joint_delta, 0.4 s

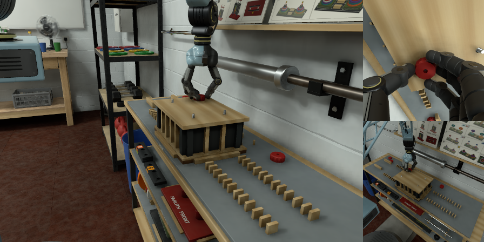R joints 15 43 25 109 -33 34 -119, 701 33 158, 0 0 -100, -88 48 0, 37, tips 0 -28 175, 30 12 174, 0 33 178, -30 13 174. Torso joints 586. Camera 180 -799 389, 44 83 -33, 89 -47 1

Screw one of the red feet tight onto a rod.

R399475375505640467898485t500527489i500499500m500476494r500499500
